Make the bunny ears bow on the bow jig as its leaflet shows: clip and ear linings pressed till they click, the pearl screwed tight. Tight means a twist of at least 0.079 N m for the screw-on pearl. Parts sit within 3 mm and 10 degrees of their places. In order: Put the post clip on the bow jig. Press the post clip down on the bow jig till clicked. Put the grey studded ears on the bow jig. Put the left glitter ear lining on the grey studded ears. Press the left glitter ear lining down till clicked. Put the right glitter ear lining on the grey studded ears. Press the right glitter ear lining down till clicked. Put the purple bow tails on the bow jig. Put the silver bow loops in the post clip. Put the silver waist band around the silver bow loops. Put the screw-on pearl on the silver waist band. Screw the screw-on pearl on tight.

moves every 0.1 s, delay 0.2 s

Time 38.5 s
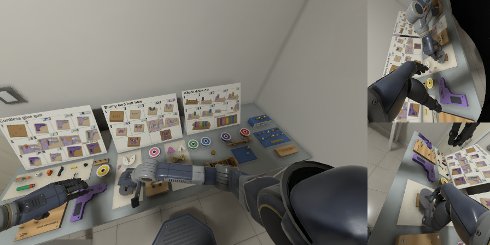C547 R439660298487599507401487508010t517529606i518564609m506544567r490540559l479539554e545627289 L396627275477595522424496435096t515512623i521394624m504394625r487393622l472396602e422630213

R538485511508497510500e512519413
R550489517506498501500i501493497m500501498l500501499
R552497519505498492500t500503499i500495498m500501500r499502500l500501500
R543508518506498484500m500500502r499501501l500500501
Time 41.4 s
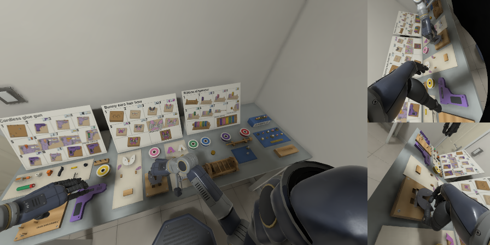C547 R467664311489599511401488504009t518530607i518563608m507544566r490542559l479541553e550635252 L395627275477595522424496435096t515512623i521394624m504394625r487393622l472396602e422630214

R501501500495500499500
hold
R501500499500500500500t499502499
hold
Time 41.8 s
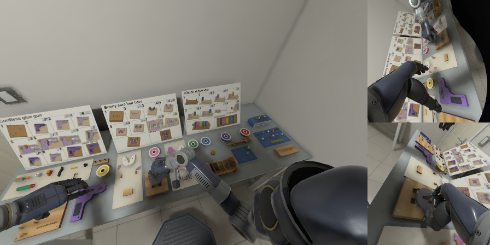C547 R467665311491600503401490504009t518530607i518563608m507544566r490542558l479541553e553635260 L395627275477595522424496435096t515512623i521394624m504394625r487393622l472396602e422630213

hold
Ri501496498
R501500499t500501500i500499500
Rt500499500i500501500
Rt500497500i500502500
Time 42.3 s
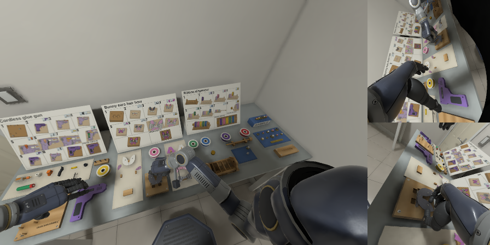C547 R467665311491600503401491505009t517530607i518563608m507544566r490542558l479541553e553635261 L395627275477595522424496435096t515512623i521394624m504394625r487393622l472396602e422630213

hold
hold
R501499500i500501500
R501494500
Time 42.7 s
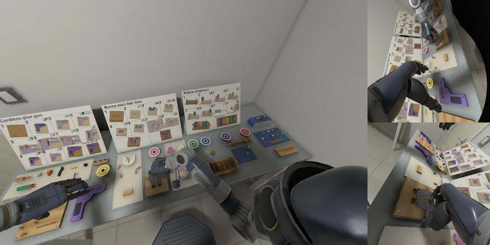C547 R467665311491600503401491504012t517527606i518565608m507544566r490542558l479541553e553635260 L395627275477595522424496435096t515512623i521394624m504394625r487393622l472396602e422630213

R499487500501501501500i500501500r500500501
R492480502503508505500t500501500m500500504r500499504l500499502
R484479504504516508500m500500506r500499504
R474484508503524511500m500500506r500499504l501498503
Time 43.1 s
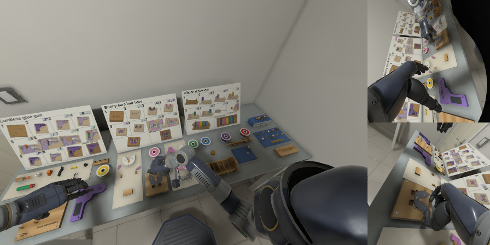C547 R465659312486599507402486513012t518527607i518566608m507544568r490541560l479540554e552635260 L395627275477595522424496435096t515512623i521394624m504394625r487393622l472396602e422630213

R465489511502530512500m500500505r500499504l501498503
R465495511499529507500i500500499e496498523
R469500511495525501500l500500502e488495543
R470502511493523497500r500500502e477491551
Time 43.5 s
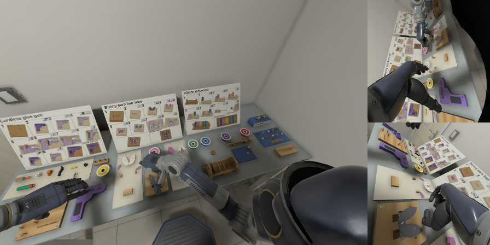C547 R450655317480597514417476550012t518528607i518566608m506544574r490540565l479538557e551634263 L395627275477595522424496435096t515512623i521394624m504394625r487393622l472396602e422630214

R472503511492522495500e468486550
R474508509492520492500l500501501
R478514508492517490500
R487514504495510493500
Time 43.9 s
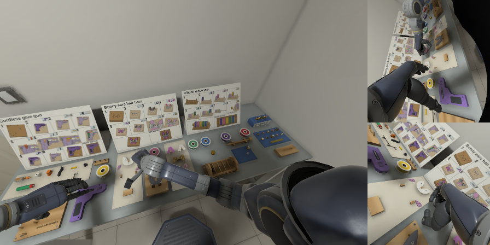C547 R439658322493600506435491575012t518528607i518566607m507544574r490540566l479539559e538628284 L395627275477595522424496435096t515512623i521394624m504394625r487393622l472396602e422630213

R497510501
R502505500500501500500
R502502500
hold
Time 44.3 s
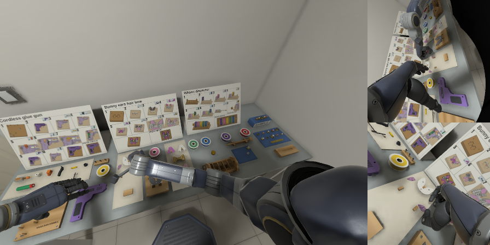C547 R437662322498600503440496580012t518528607i518566607m507544574r490540566l479539559e531625288 L396627275477595522424496435096t515512623i521394624m504394625r487393622l472396602e422630213

hold
hold
hold
R502501499
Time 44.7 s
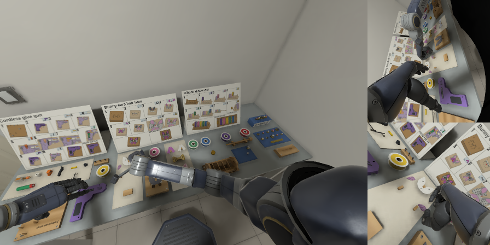C547 R437663323498600503440496580012t518528607i518566607m507544574r490540566l479539559e531625288 L395627275477595522424496435096t515512623i521394624m504394625r487393622l472396602e422630213

R502508500
R502514501500501500500
R501515501
R501514500
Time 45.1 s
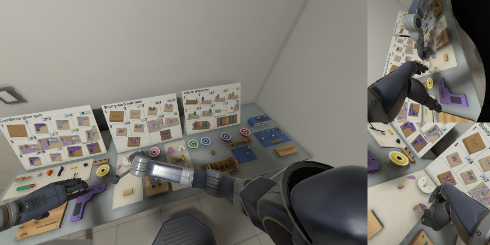C547 R437666323498600503440496580012t518528607i518566607m507544574r490540566l479539559e532626288 L395627275477595522424496435096t515512623i521394624m504394625r487393622l472396602e422630213

R501511499
R501508499t500504500i500496500
Rt500505500i500495500
hold
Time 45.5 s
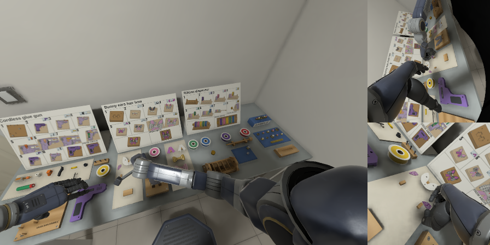C547 R437671323498600503440496580011t517529606i518565607m507544574r490540566l479539559e532626287 L395627275477595522424496435096t515512623i521394624m504394625r487393622l472396602e422630213

Ri500495500
Ri500495500
Rt500501500
Rt500499499i500499499r500500499
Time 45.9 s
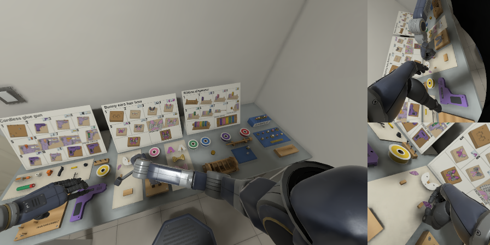C547 R437671323498600503440496580004t517532606i518559608m507544574r490540566l479539559e532626287 L395627275477595522424496435096t515512623i521394624m504394625r487393622l472396602e422630213

Rt500502498i500498498m500500497r500500497l500501498
Rl501500497
R502497499t500503499i500496499m500500497r500500497l501500497
R501491499500501500500i501496499m500500497r500500497l500500498
R502482498501503501500m500500497r500500497l500500498
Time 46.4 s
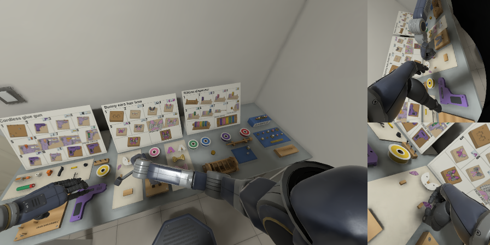C547 R437671323498600503440496580004t517533606i518560607m507544571r490540564l479539557e532626287 L395627275477595522424496435096t515512623i521394624m504394625r487393622l472396602e422630213

R504476496501507503500m500500497l500501498
R511476492502519507500t500501500i500497499r500501498
R517478487502531511500
R521483484500539512500t500501499
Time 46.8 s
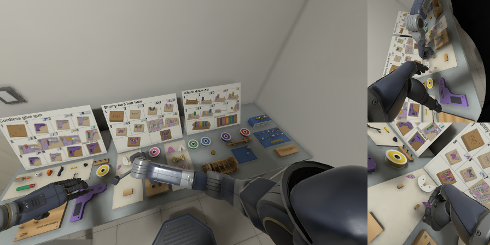C547 R439662321493600505453492588004t517533606i518560608m507544567r491540560l479540554e532627284 L395627275477595522424496435096t515512623i521394624m504394625r487393622l472396602e422630213

R522488483498543510500r499501500l500500501e489501491
R522493483495545507500t501502498e480496498
R521496484493543503500i501496498l501500500
R515499488494533500500m500500499r500501499l500500499
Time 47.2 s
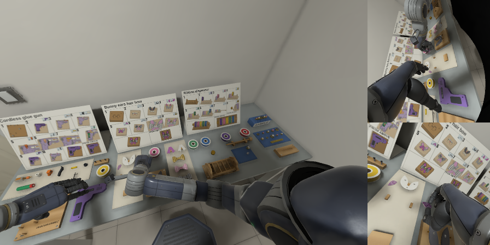C547 R446657316483598510506491599004t517533606i518560608m507544567r490541560l479540554e528629280 L395627275477595522424496435096t515512623i521394624m504394625r487393622l472396602e422630213

R510501491495522498500t500503499
R509501493495517497500t499502499
R508501494496516497500t499501499i500497499
R507500494496516497500m500500501r500500501e484496490
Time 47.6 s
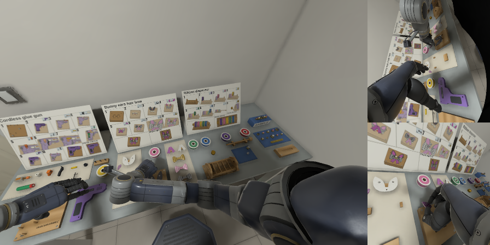C547 R452657311487599509549499587004t518533606i518560608m507544566r490542559l478541554e521626279 L395627275477595522424496435096t515512623i521394624m504394625r487393622l472396602e422630213

R506501495496515497500l501500501e483500474
R506505495496513496500t500501499e482501465
R507508495497512495500e483499467
R507507495497512496500e483496472
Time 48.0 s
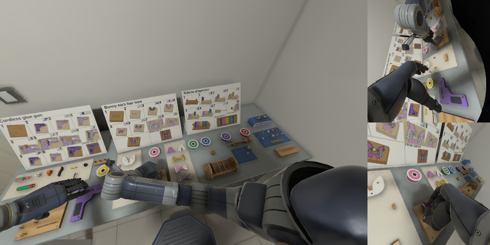C547 R455657308493600505568501574004t518533606i518560608m507544567r490542560l479540554e513626270 L395627275477595522424496435096t515512623i521394624m504394625r487393622l472396602e422630213

R507507496497512496500e484494477
R505510497498508497500e489495485
R502511498e496498492
R502508499500501500500e499499496
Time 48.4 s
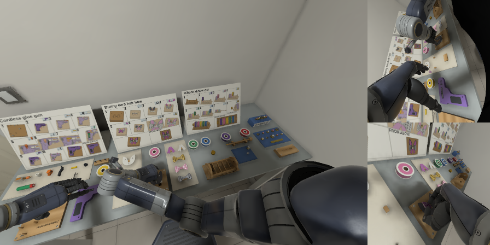C547 R457662306500600500580500560004t518533606i518560608m507544567r490542560l479540555e507624260 L396627275477595522424496435096t515512623i521394624m504394625r487393622l472396602e422630213

hold
hold
hold
hold
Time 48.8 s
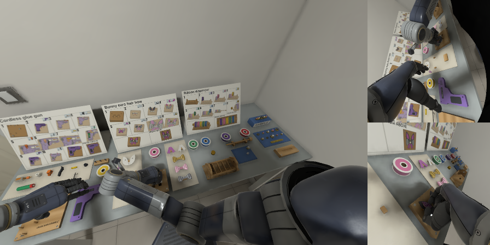C547 R458664306500600500580500560004t518533606i518560608m507544567r490542560l479540555e507624259 L396627275477595522424496435096t515512623i521394624m504394625r487393622l472396602e422630213

R502501500504494505500
R502502500506490510500
R503502499504492508500
R502502499502497503500
R500503500
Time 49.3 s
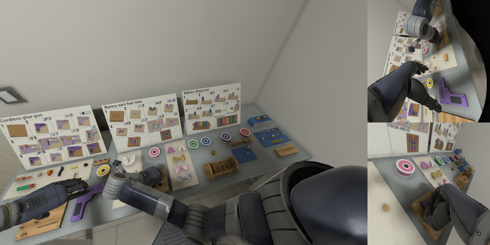C547 R458665307491599505574503567004t518533606i518560608m507544567r490542560l479540555e514628257 L396627275477595522424496435096t515512623i521394624m504394625r487393622l472396602e422630214

R500503500t500502499i501496498m500500501
hold
hold
Ri500497499
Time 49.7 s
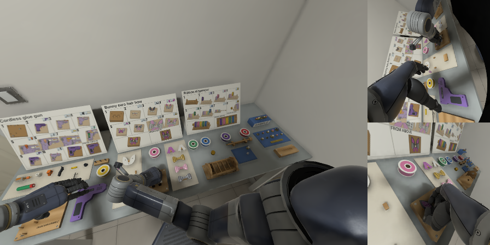C547 R458666307491599506574503568004t518533606i518559608m507544568r490542560l479540555e514628257 L395627275477595522424496435096t515512623i521394624m504394625r487393622l472396602e422630214

Rt500501500i500499500
Rt500499500i500501500
Rt500497500i500502500
Rt500496501i500503500
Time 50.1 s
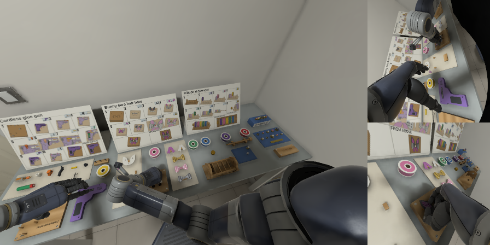C547 R458666307490599506574503568004t517533607i518560608m507544568r490542560l479540555e514628257 L395627275477595522424496435096t515512623i521394624m504394625r487393622l472396602e422630214

R501500499t500499500i499503500
Rt500498500i499505500
R501499499t500497500i499506500m500500503r500500502l500500502
R501497499i499506500m500500504l500499504
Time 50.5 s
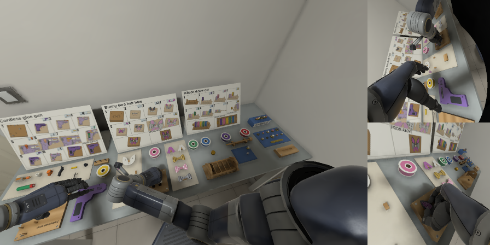C547 R458666307490599506574503568008t517530607i518562608m507544568r490542560l479540555e514628257 L395627275477595522424496435096t515512623i521394624m504394625r487393622l472396602e422630213

R501494500t500499500i500502500m500500505
R501493500500497500500t500505500i501495500r500498504l500499503
R502494500501482498500i501495500
R502496501502466497500i500495500r500499503
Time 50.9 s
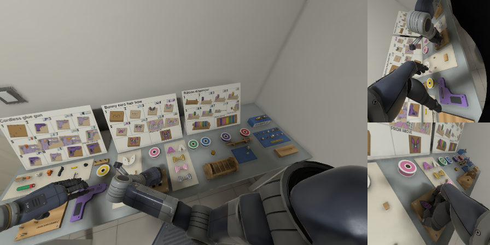C547 R458665307491599506573503568013t518527607i517568608m507544573r490542562l479539558e515628257 L396627275477595522424496435096t515512623i521394624m504394625r487393622l472396602e422630213

R502496502502459496500i500495500
R502496501503458496500i500495500
R502496501503458496500t500501500i501495500
R502496501503459496500t500503500i501496500
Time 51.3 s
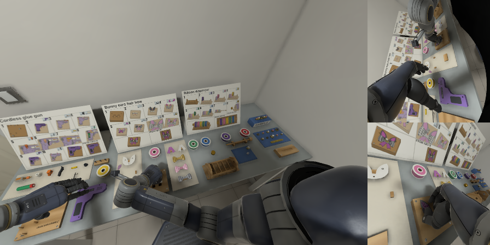C547 R458663307493600504532498595005t518532607i518561608m507544574r490540566l478539559e528633257 L396627275477595522424496435096t515512623i521394624m504394625r487393622l472396602e422630213

R502497501503462496500t500503500
R502497501502468497500t500504500
R501498500501478498500
R501499500501488499500t500500499i500498499
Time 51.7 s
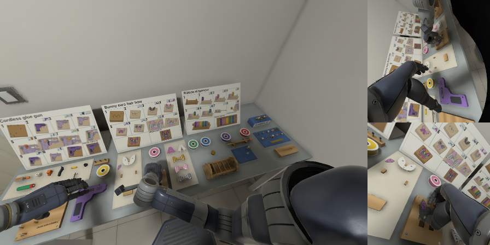C547 R458661308497600505468494594000t518536607i519556608m507544574r490540566l478539559e540635256 L395627275477595522424496435096t515512623i521394624m504394625r487393622l472396602e422630213

R501499500501494500500t500501498i500496498m500500497r500500497l501500498
R502499499500497500500t500499500i500499500m499500501r500500501l501500500
R502500499t500502499i500499499m499500500r500500499l500500499
Rt500501501i500502501m500500502r500500502l500500501
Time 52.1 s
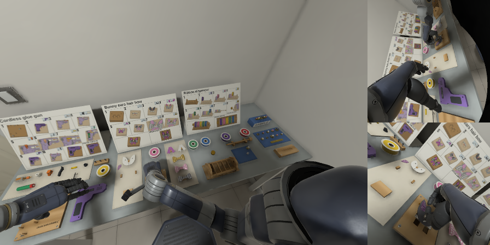C547 R458661308498600506456494589000t518537606i519554607m507544572r490540565l479539558e542635255 L395627275477595522424496435096t515512623i521394624m504394625r487393622l472396602e422630213

Rm500500501
Rr500500501
hold
R499505498
R497510497
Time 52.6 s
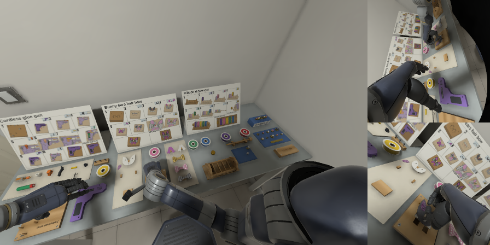C547 R459661308498600505456494590000t518538607i519555608m506543574r490540566l479539559e542635255 L395627275477595522424496435096t515512623i521394624m504394625r487393622l472396602e422630213

R498509498
R500506499
R501505500
R501504500
